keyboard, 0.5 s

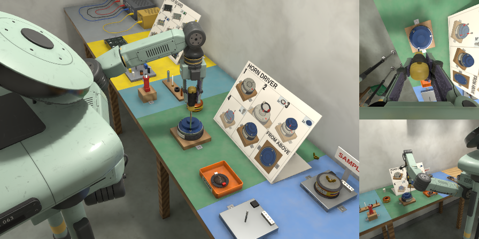R 46 692 1014, 0 100 1, 98 0 19, 31. Base. Camera 924, 0 62 79, 100 0 0

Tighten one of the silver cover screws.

> d1 s3 e64 x30
